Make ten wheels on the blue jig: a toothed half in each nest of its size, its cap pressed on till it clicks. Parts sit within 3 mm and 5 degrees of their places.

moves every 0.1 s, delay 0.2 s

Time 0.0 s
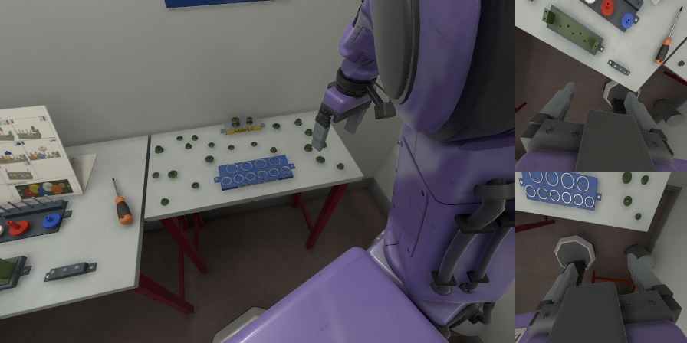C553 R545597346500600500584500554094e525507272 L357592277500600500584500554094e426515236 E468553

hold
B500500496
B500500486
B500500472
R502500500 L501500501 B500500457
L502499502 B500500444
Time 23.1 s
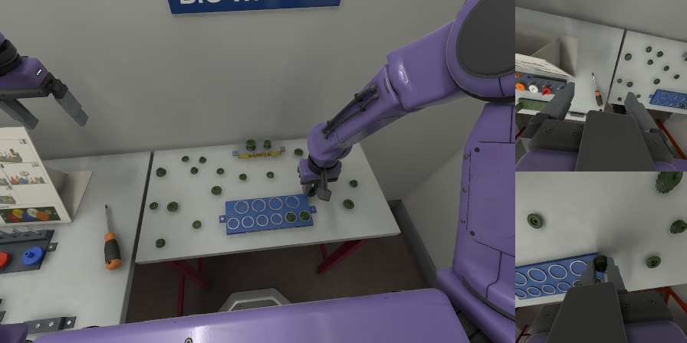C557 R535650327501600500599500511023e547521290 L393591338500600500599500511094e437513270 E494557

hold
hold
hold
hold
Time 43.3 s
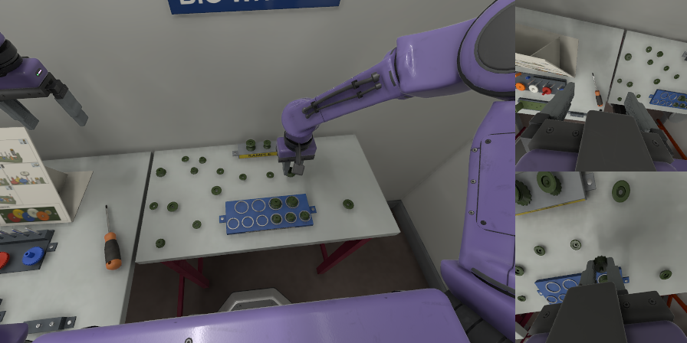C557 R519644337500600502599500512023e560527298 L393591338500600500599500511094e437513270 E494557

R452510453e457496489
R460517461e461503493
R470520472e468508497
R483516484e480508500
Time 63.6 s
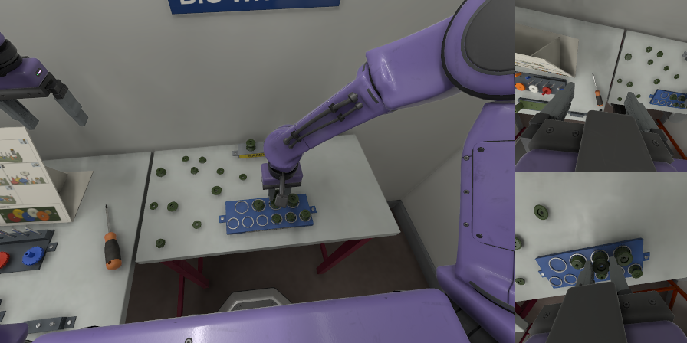C557 R515647322500600500599500511030e552523293 L393591338500600500599500511094e437513270 E494557

R500500500
hold
R499503500
R499508500
R500513500
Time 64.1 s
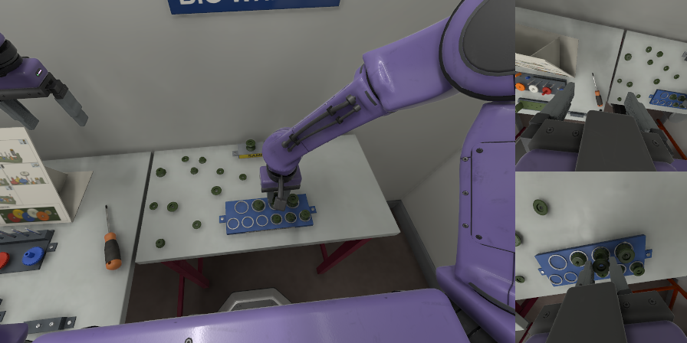C557 R514647322500600500599500511030e552523293 L393591338500600500599500511094e437513270 E494557

R500515500
R500515500
R500514500
R500514500
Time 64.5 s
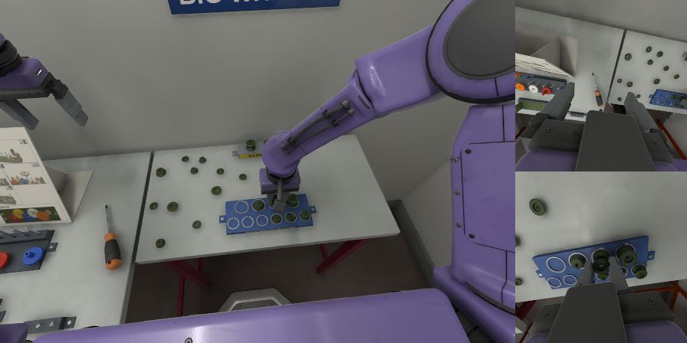C557 R514651322500600500599500511030e550525295 L393591338500600500599500511094e437513270 E494557

R500515500
R500516500
R500517500
hold
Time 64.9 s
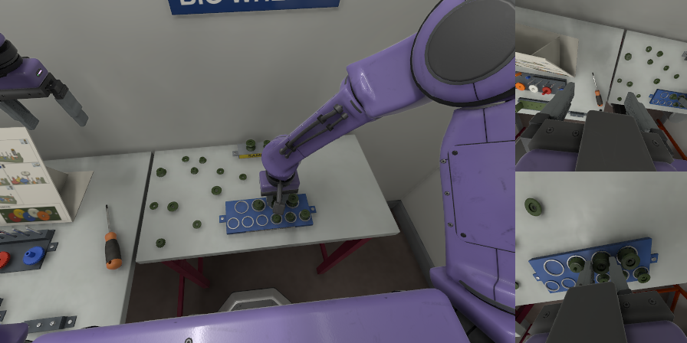C557 R514653323500600501599500511030e549527297 L393591338500600500599500511094e437514271 E494557

hold
hold
R500509499499500500500
R500503499
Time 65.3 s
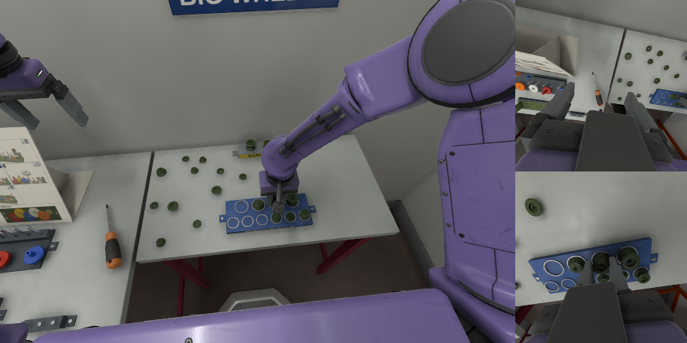C557 R514653323500600501599500511030e548526297 L393591338500600500599500511094e437514271 E494557

R500501499
R500500499499500500510
R500500499500500500508
R501498500 L501501500
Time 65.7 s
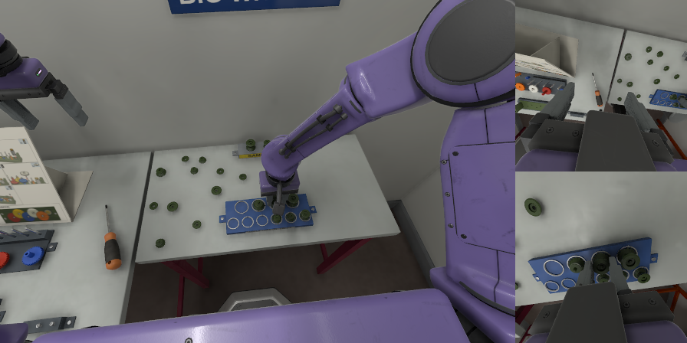C557 R514652321500600500599500511040e548526295 L393591337500600500599500511094e437513269 E494557

R502487500 L507511503
R506476501e520487492 L515523506
R518466504e533481487 L524538511
R532463506 L531549514500500500460
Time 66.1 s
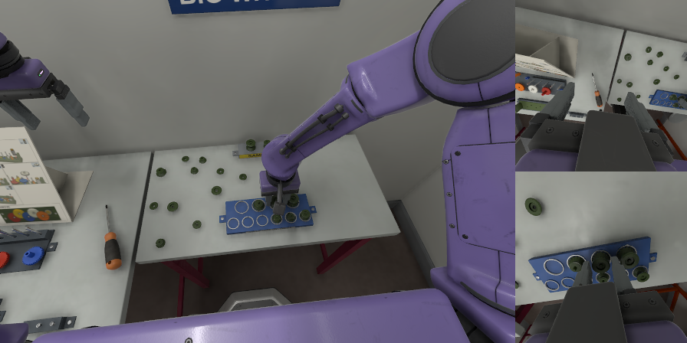C557 R515648322500600501599500511038e550524294 L395595339500600500599500511094e438514271 E494557

R548472509 L534556515500500500460
R557483510 L535559515500500500465
R562494511 L533560515
R563498511 L532562515e514527525
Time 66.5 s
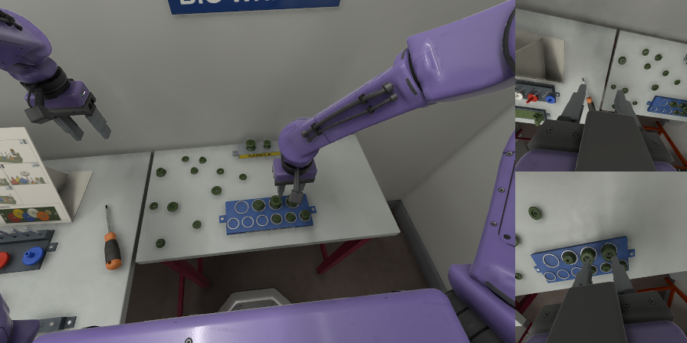C557 R527640324500600501599500511038e564518289 L404610343500600500599500511039e441519277 E494557

R564500511 L531563514
R565501511e546506490 L529564513
R565501511 L527564512501499500500
R563502511 L522564511
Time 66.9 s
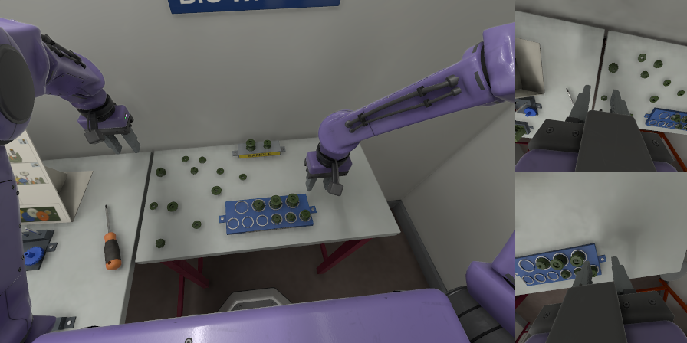C557 R547639328499600500599500511038e579518286 L414630348500600499599500511039e445528285 E494557

R555503510 L516557507
R544504508 L510546505
R527504505 L504529502
hold
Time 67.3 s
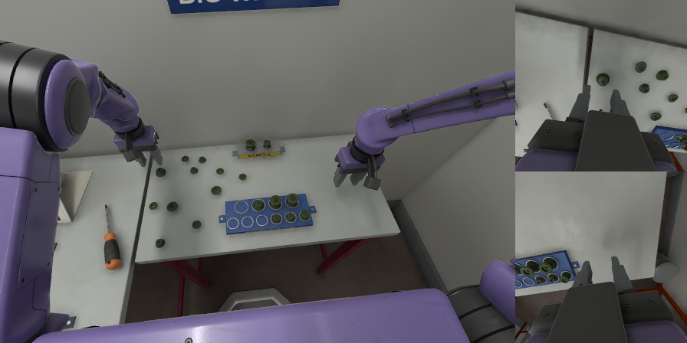C557 R565640331499600500599501511038e591521283 L420648350500600499599500512039e446538292 E494557

hold
hold
hold
L500509500
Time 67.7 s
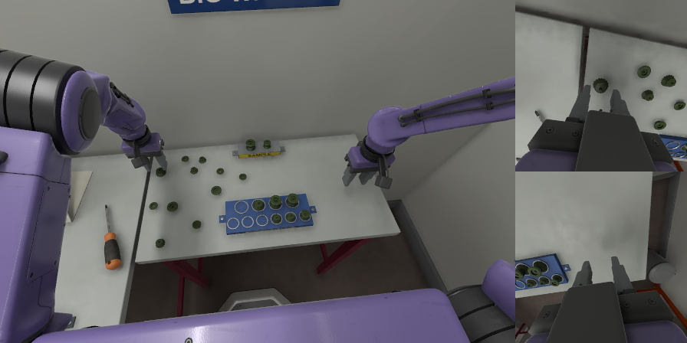C557 R569641332500600500599500511038e593522283 L421652351500600500599500512039e446541294 E494557

L499517501
L499521500
L499516501
L500509500
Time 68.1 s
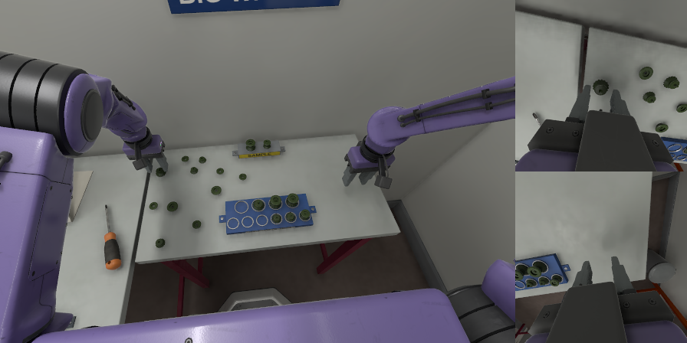C557 R569641332500600500599500511038e592522283 L420657351500600500599500512039e445543295 E494557

hold
hold
L500500500500500500461
hold
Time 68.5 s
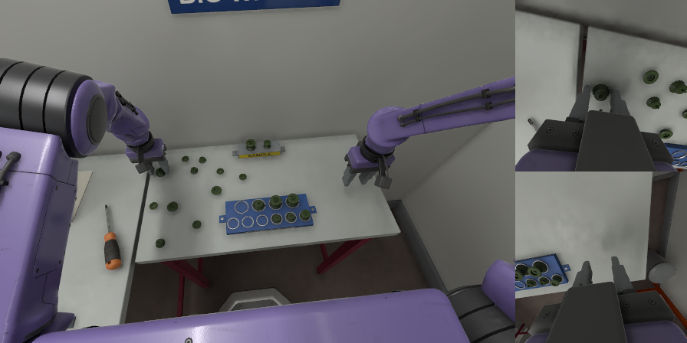C557 R568641332500600501599500511038e592522283 L420658351500600500599500512039e444545296 E494557

hold
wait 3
Le496499500
L500501499e484496499
Le472493498
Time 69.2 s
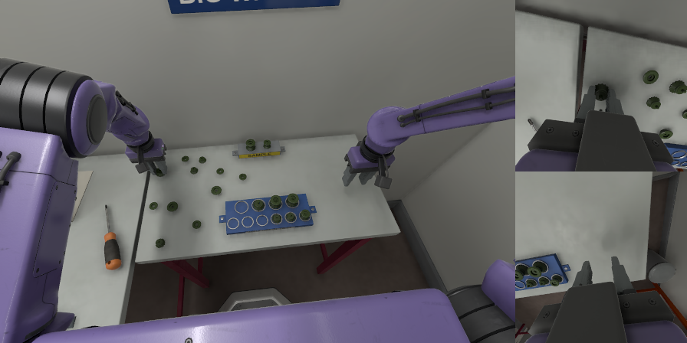C557 R569641332500600500599500511038e592522283 L420658351500600500599500512023e444545296 E494557

Le463493497
Le460495496
Le460498495
Le460500494
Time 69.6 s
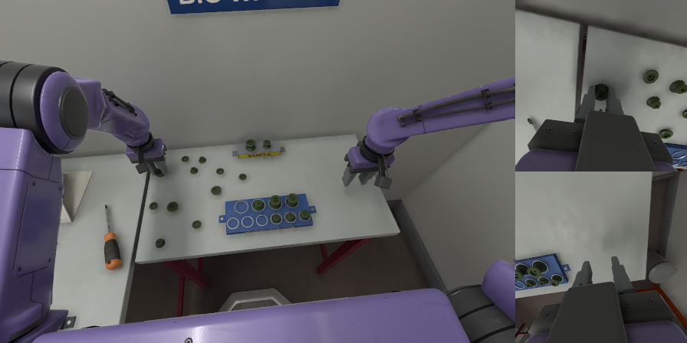C557 R568641332500600501599500511038e592522283 L420658351500600500599500512023e434543295 E494557

Le459504494
Le459506493
L500501500e459509492
Le458513491
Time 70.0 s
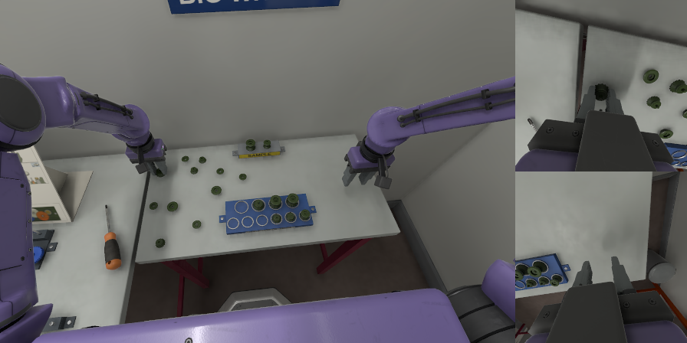C557 R568641332500600501599500511038e592522283 L420658351500600500599500512023e422543293 E494557

Le460516491
L502496500e464514490
L506485498e477501489
L515476493
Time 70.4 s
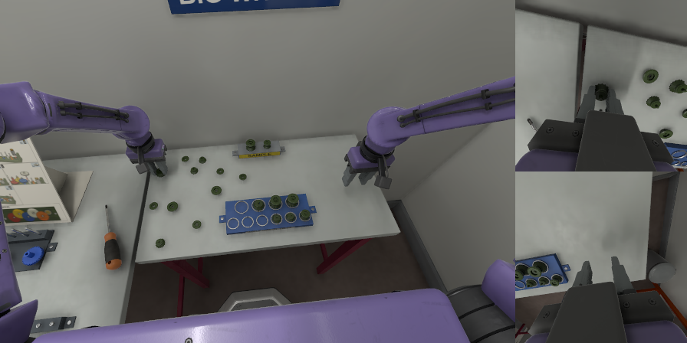C557 R569641332500600500599500511038e592522283 L420658351500600500599500512023e409547290 E494557

L532473485
L548479476
L559488471
L562495470e530479501
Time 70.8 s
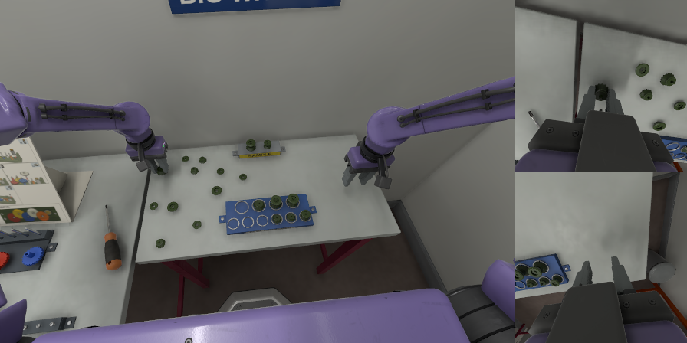C557 R569641332500600500599500511038e593522283 L426652348500600501599500512023e409541286 E494557

L563499469
L563500469
L564500469
L564500469
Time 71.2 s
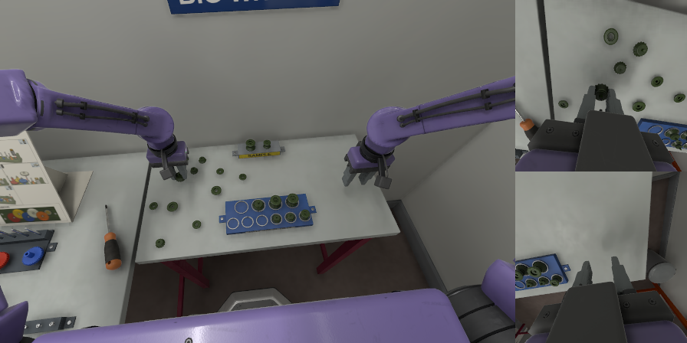C557 R569641332500600500599500511038e592522283 L448650338500600500599500512023e420534287 E494557

L564500469e542490501
L564500468e542492499
L564501469
L560502470
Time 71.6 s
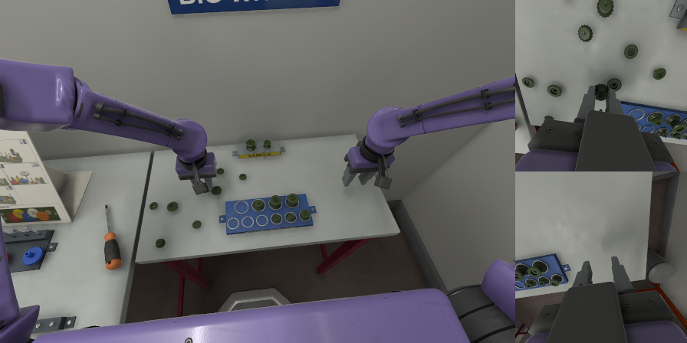C557 R568641332500600500599500511038e592522283 L466650329499600500599500512023e434530287 E494557

L551503475e533501500
L538504481
L522503489
hold
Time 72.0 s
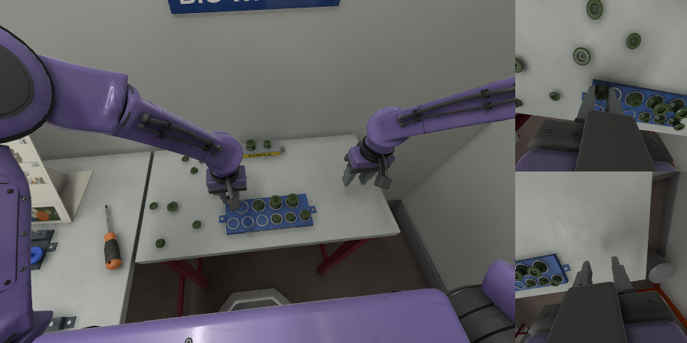C557 R568641332500600501599500511038e592522283 L485650321499600500599501512023e446530287 E494557

hold
hold
hold
L500507501
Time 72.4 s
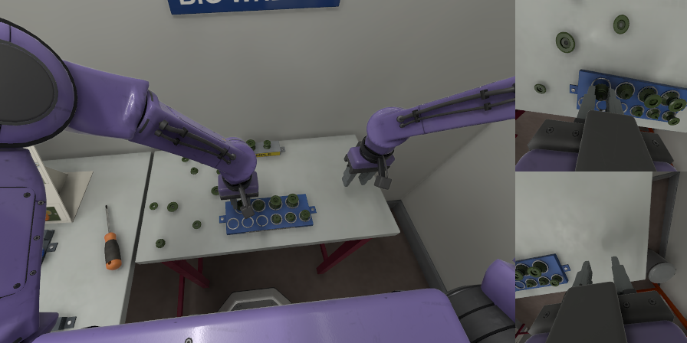C557 R569641332500600500599500511038e592522283 L489651319500600500599500512023e447530287 E494557

L500513501
L500514501
L500510501500500500510
hold
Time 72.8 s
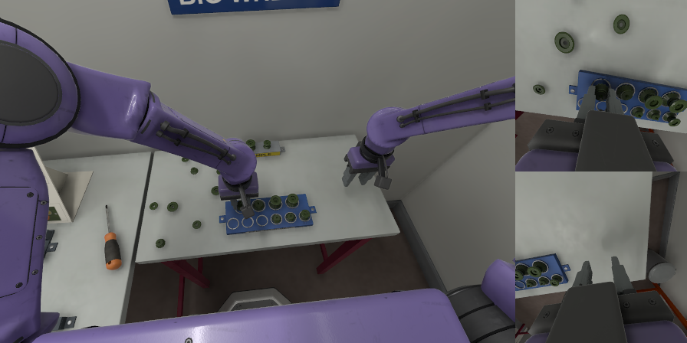C557 R569641332500600501599500511038e592522283 L489654319500600500599500512023e448532288 E494557

hold
hold
hold
hold
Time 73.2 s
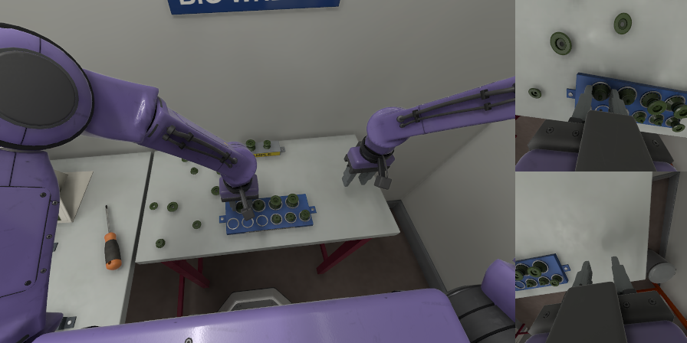C557 R569641332500600501599500511038e592522283 L489655319500600500599500512033e449533289 E494557

L499486500
L496473503
L481468516
L464474530
L449485542e454506504
L442494548
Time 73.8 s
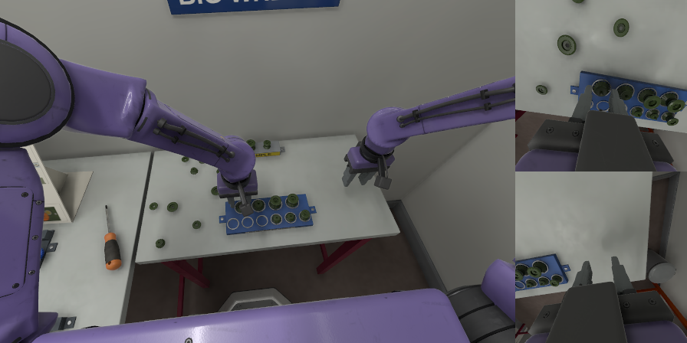C557 R568641332500600501599500511038e592522283 L486648321500600500599500512033e443529287 E494557

L440499550
L441501549
L442505549
L443510546
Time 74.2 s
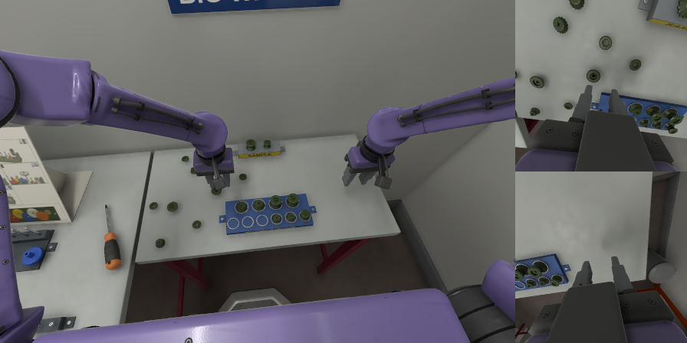C557 R569641332500600501599500511038e593521283 L469645336500600500599500512033e429533288 E494557

L453517539
R500500500 L465521528
L480517516
hold
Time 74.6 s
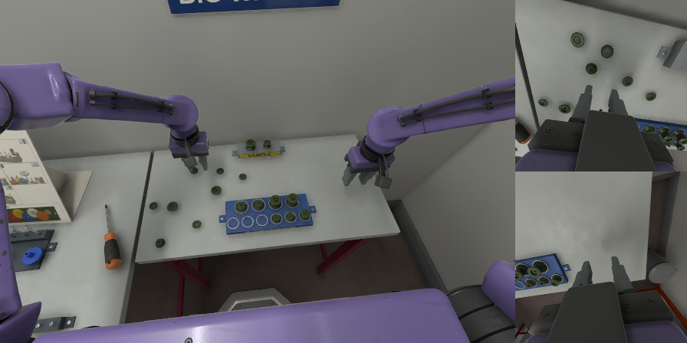C557 R569641332500600501599500511038e593522283 L451649350500600499599500512033e421542292 E494557

hold
hold
hold
hold
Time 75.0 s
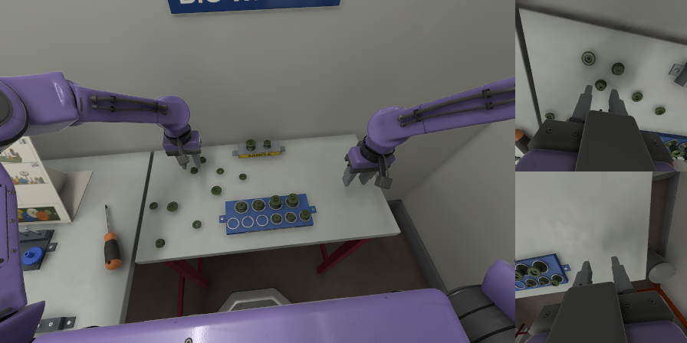C557 R569641332500600501599500511038e592522283 L448652353500600500599500512033e421545293 E494557

L500510501e498508503
L500519501
L499523500
L499518500
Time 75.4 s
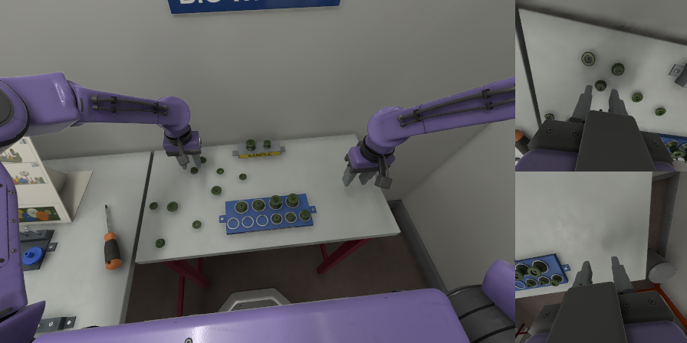C557 R569641332500600501599500511038e592522283 L448655353500600500599500512033e420546294 E494557

L500510500
hold
hold
L500500500500500500467
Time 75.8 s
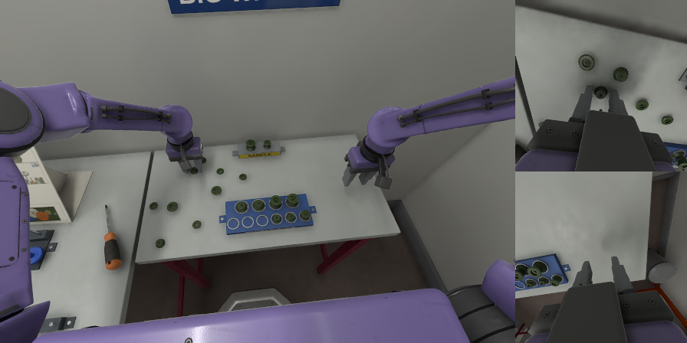C557 R569641332500600500599500511038e592522283 L448659353500600500599500512033e421549295 E494557

hold
hold
hold
hold
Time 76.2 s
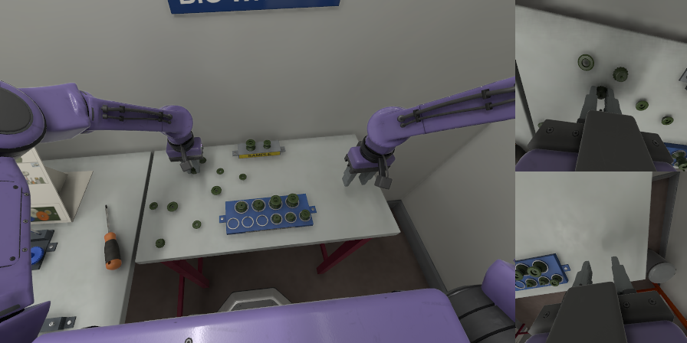C557 R569641332500600500599500511038e592522283 L448659353500600500599500512018e421549295 E494557

hold
L502489496
L506479491
L516473478
L526476465
L535485454e512469487
L538493449
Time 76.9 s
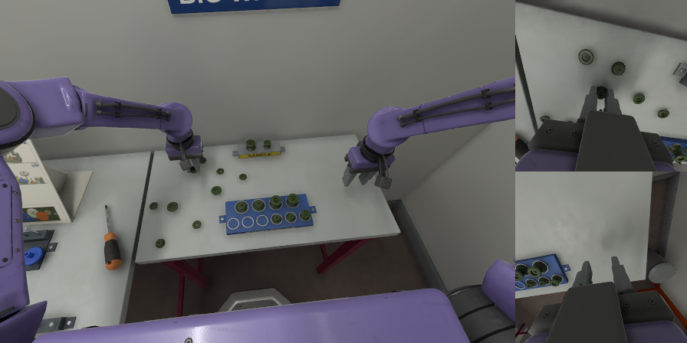C557 R569641332500600500599500511038e593522283 L452652348500600500599500512018e422542292 E494557

L539498447
L539500447
L539500447
L539500447
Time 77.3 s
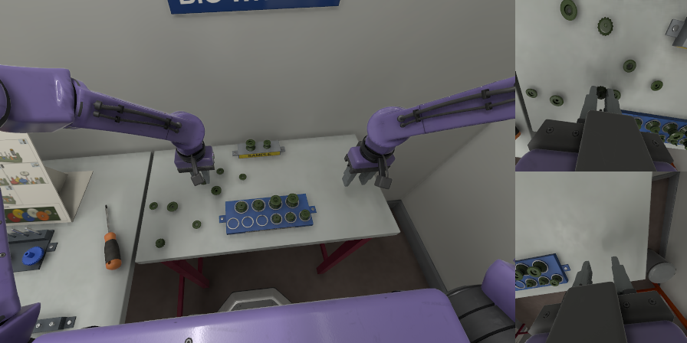C557 R569641332500600500599500511038e592522283 L462651334500600500599500512018e429533288 E494557

L539500447
L538501449e534485488
L533503456
L525504465
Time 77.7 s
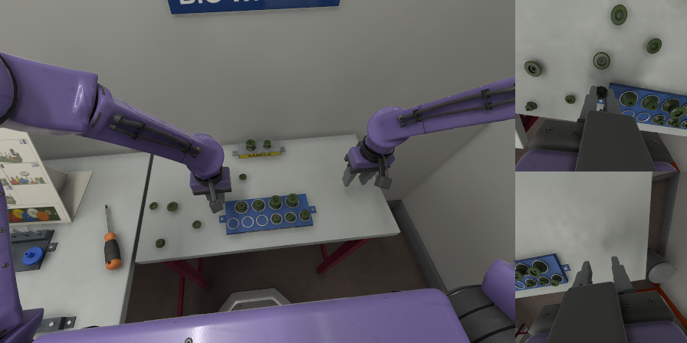C557 R569641332500600500599500511038e592522283 L475651317500600500599500512018e441526284 E494557

L515504478
L508502489
hold
hold
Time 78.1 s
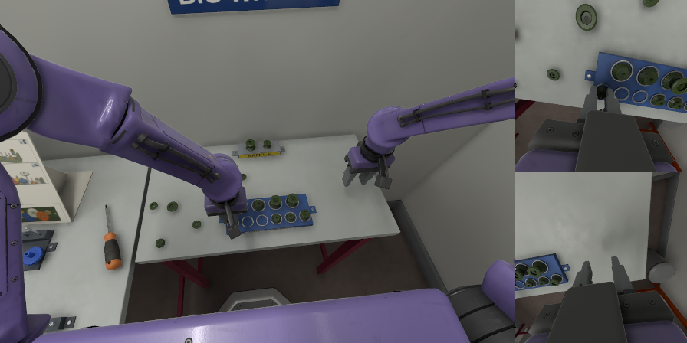C557 R569641332500600500599500511038e592522283 L483652306500600500599500512018e447525282 E494557

hold
L500507500
L500513500
L500514500
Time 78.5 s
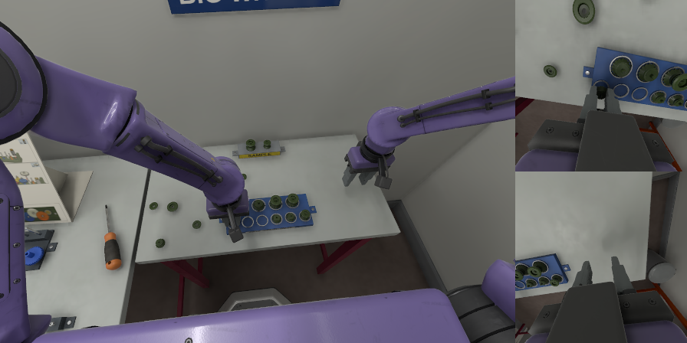C557 R569641332500600501599500511038e592522283 L483652306500600500599500512018e448525282 E494557

L500510501500500500510
hold
hold
hold
